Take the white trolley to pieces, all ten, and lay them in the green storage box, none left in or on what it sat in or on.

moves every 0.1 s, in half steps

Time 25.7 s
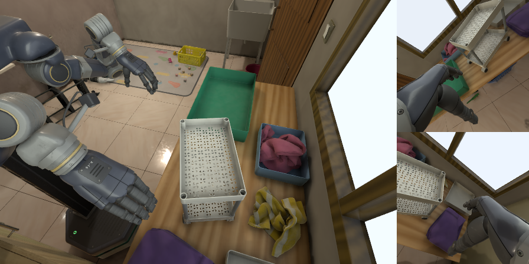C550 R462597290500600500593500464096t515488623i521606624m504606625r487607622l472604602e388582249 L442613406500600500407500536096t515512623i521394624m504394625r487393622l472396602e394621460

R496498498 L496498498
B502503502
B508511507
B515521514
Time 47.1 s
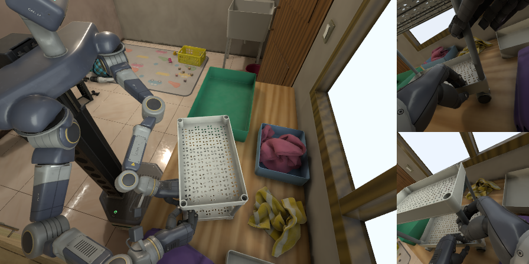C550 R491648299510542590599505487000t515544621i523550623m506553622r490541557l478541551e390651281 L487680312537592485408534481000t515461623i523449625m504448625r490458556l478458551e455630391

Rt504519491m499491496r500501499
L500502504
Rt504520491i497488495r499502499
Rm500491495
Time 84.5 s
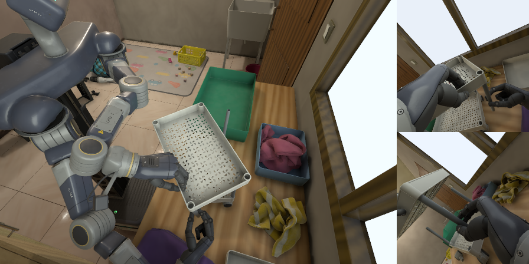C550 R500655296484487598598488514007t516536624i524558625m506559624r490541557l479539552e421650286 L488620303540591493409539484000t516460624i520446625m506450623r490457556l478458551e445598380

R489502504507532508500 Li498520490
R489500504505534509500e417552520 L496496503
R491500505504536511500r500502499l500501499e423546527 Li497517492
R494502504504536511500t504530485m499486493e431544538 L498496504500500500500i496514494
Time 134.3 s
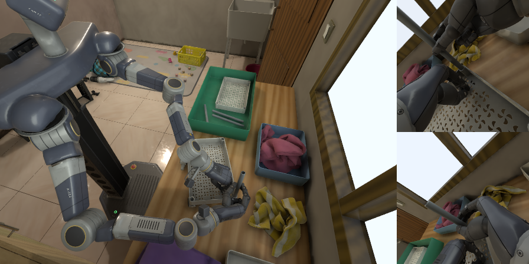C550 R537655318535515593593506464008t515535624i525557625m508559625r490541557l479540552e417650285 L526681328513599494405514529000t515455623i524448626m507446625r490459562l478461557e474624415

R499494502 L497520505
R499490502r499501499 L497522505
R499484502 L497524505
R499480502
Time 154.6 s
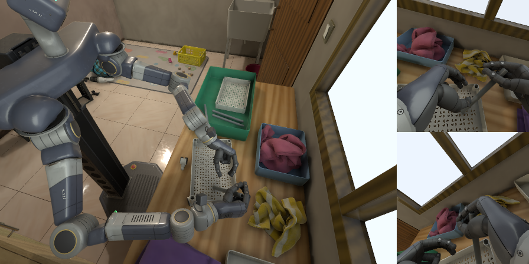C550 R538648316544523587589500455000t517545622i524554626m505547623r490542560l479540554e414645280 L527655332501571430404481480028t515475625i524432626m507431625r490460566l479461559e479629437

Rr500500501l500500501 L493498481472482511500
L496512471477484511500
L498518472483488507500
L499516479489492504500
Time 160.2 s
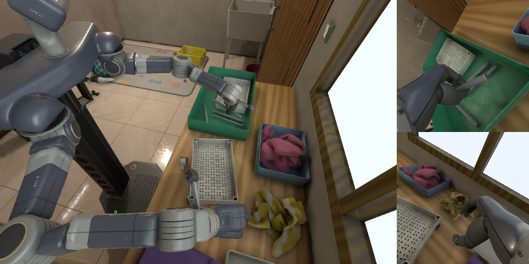C550 R523640293508594533600491501052t515513624i524580625m507580625r490540566l479539560e415606268 L543670427479598507448495415000t515454623i524449625m505449624r490457556l478458551e481617454

L502576505
L498572504
L497562501
L497550501e498518486
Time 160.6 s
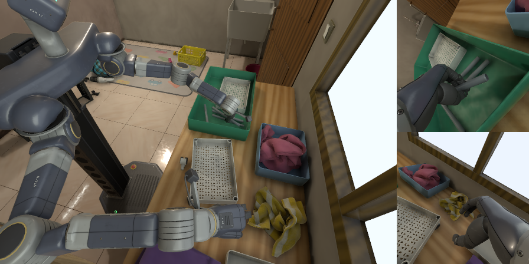C550 R522640293508594533600491501052t515513624i524580625m507580625r490540566l479539560e415606268 L543685427479597508448496415000t515454623i524449625m505450624r490457556l478458551e480625451

L497540501e501512485
L496528503t502490496i498506497m500505497
L497514501t500498500i500501500m500501500
Lt500501500i500499500m500499500
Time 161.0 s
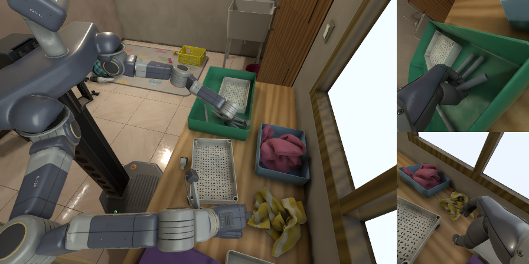C550 R522640293508594533600491501052t515513624i524580625m507580625r490540566l479539560e415606268 L543691427479597508448496414000t515455623i525448625m505449624r490457556l478458551e479627450

L497500501500500500500t500502500i500498500m500497500
Lt500503499i500497499m500496499
Lt500507500i500493500m500494500r500501501l500501501
Lt500513501i500489500m500490501r500500503l500500503
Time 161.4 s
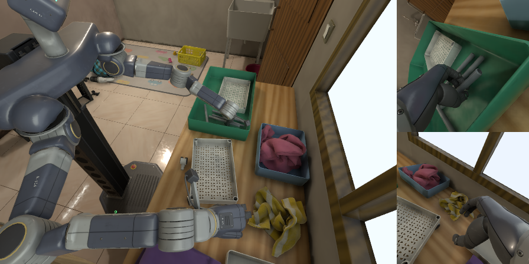C550 R522640293508594533600491501052t515513624i524580625m507580625r490540566l479539560e415606268 L543691427479597508448496414002t515460623i525443625m505443624r490457557l478458552e479627450

Lt500512502i499490501m501491502r500501504l500501504
Lt500509501m501493501r501503505l501502506
R496498505 Lr500502506
R496496505 Ll501501502
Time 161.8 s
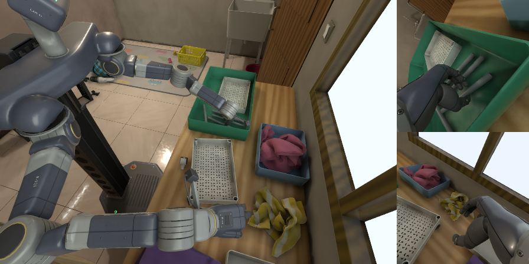C550 R522640293508594533600491501052t515513624i524580625m507580625r490540566l479539560e415606268 L543691427479597508448496414021t515471624i524435626m506435625r490460563l478460558e479627450

Lm501499500l500500502
R497498501 Lt500501500r500500502
hold
hold
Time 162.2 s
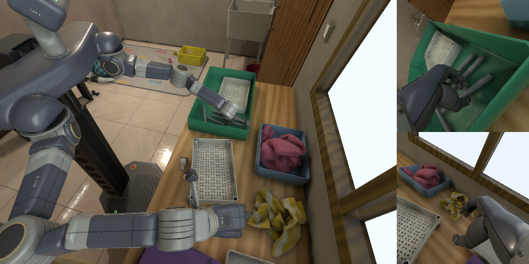C550 R522640293508594533600491501052t515513624i524580625m507580625r490540566l479539560e415606268 L543691427479597508448496414022t515472624i524435626m507434625r490460566l478460559e479627450

hold
Ll501501500
hold
hold
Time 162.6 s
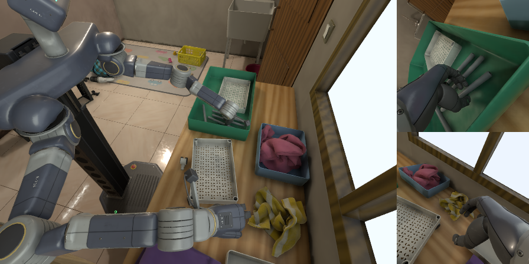C550 R522640293508594533600491501052t515513624i524580625m507580625r490540566l479539560e415606268 L543691427479597508448496414022t515472624i524435626m507434625r490460566l479461559e479627450

hold
hold
L498482504t500501500i500499500m500499500
L498460504
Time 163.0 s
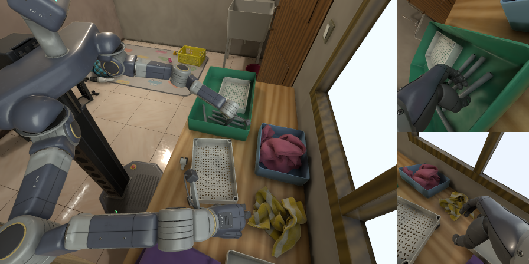C550 R522640293508594533600491501052t515513624i524580625m507580625r490540566l479539560e415606268 L543688427479597508448496414023t515472624i524435626m507434625r490460566l479461559e479627450

L496430503i500499500
L496408500
L493398492499502497500e508452511
L486402478500508496500e507450508
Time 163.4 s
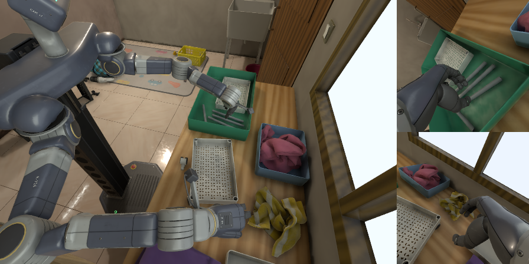C550 R522640293508594533600491501052t515513624i524580625m507580625r490540566l479539560e415606268 L542668425481598508447496415024t515473624i524434626m507433625r490460566l479461559e481619453

L470430450497516492500
L455460423495522487500
L448482409494526484500
L445494405494528484500e501506483
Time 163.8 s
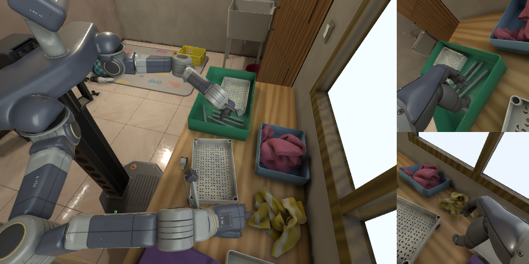C550 R522640293508594533600491501052t515513624i524580625m507580625r490540566l479539560e415606268 L533661408493599507433500426024t515473624i524434626m507433625r490460566l479461559e481616454

L445500405494528484500
L447498406493528483500
L447498406493528483500
L447498406493528481500e501504456
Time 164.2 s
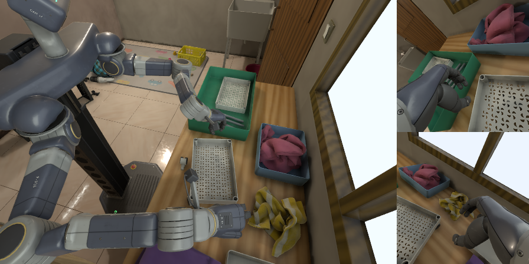C550 R522640293508594533600491501052t515513624i524580625m507580625r490540566l479539560e415606268 L522660386507600502419507442024t515473624i524434626m507433625r490460566l479461559e482618447

L447498406495528482500e500500453
L448498409494528484500e498502448
L448498409493526483500e496504447
L448498409493528483500e494502444
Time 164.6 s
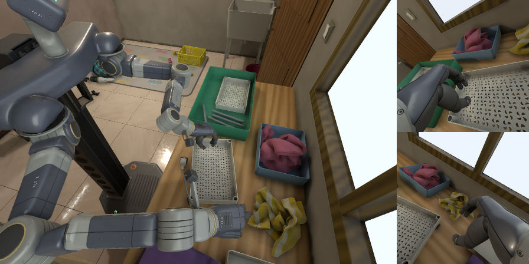C550 R522640293508594533600491501052t515513624i524580625m507580625r490540566l479539560e415606268 L511660365520598495410517460024t515473624i524434626m507433625r490460566l479461559e481619436

L448498409493528481500e492498443
L447498406493528481500
L447498406495528482500
L450502410494528484500
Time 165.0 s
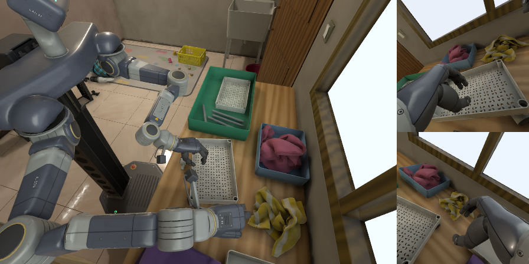C550 R522640293508594533600491501052t515513624i524580625m507580625r490540566l479539560e415606268 L500660343531594486406528479024t515473624i524434626m507433625r490460566l479461559e478619423

L455520419493524486500e479508446
L462540431494518488500e478512452
L477544456497510492500
L491536482499504497500
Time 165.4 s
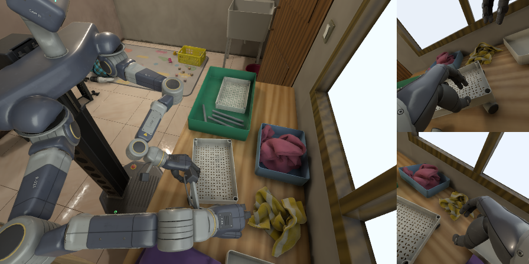C550 R522640293508594533600491501052t515513624i524580625m507580625r490540566l479539560e415606268 L493668330536591480407535489024t515473624i524434626m507433625r490460566l479461559e473622412

L497518496
L497504501
hold
hold
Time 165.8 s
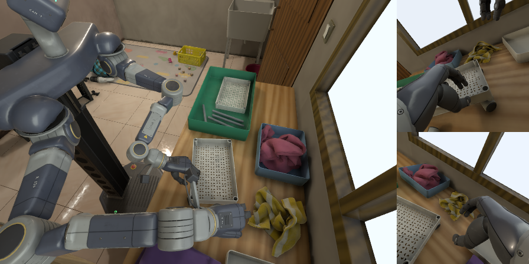C550 R522640293508594533600491501052t515513624i524580625m507580625r490540566l479539560e415606268 L493670330536591479407534489024t515473624i524434626m507433625r490460566l479461559e473623412

L498510504
L498522504499500502500
L499530502
L499534502t500496500i500505500m500504500
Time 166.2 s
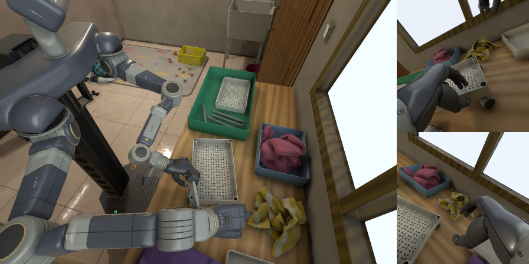C550 R522640293508594533600491501052t515513624i524580625m507580625r490540566l479539560e415606268 L493675330535591479406533489024t515473624i524434626m507433625r490460566l479461559e472626412

L498532504t500495500i500506500m500505500
L498526504i500506500e496508498
L499514502t500496500i500506500m500505500
L497504501t500496500i500506500m500505500
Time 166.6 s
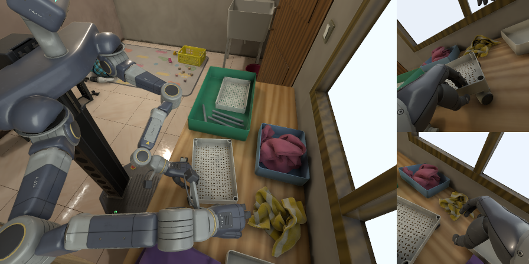C550 R522640293508594533600491501052t515513624i524580625m507580625r490540566l479539560e415606268 L493680330535591479406533489012t515467624i524442626m507440625r490460566l479461559e471628411

L496502503i500506500m500505500
Lt500496500i500506499m500505500
Lt500496500i500505499m500505500
Lt500496500m500505500
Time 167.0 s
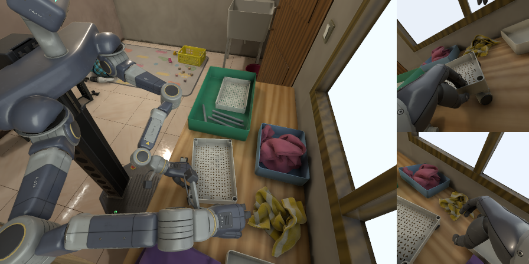C550 R522640293508594533600491501052t515513624i524580625m507580625r490540566l479539560e415606268 L493680330535591479406533489002t515463624i524448625m507446626r490460566l479461559e471628411

Lt500499500i499501500m500501500
Lt501488496i498506498m499505497r500500499l500499499
Lt503477490i497511495m499509494r500500497l500500498
Lt504471486i496515493m499513492l501500497
